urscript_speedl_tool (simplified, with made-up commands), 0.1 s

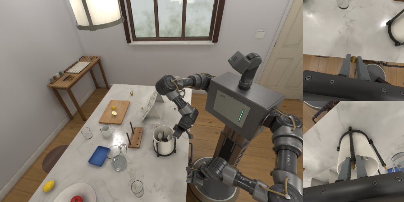R 95 937 697, -29 94 19, -55 1 -84, 14. L 140 968 402, -45 88 16, 33 0 94, 16. Base. Camera 1153, -6 64 77, 100 9 0

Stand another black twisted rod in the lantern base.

right: speedl(in_tool([0.007, 0.000, 0.016, 0.00, 0.00, 0.00]), a=5)
right: rq_move(255)
left: speedl(in_tool([0.000, 0.000, 0.000, 0.00, 0.00, 0.00]), a=5)
left: rq_move(255)
set_base([0.000, 0.000, 0.00])
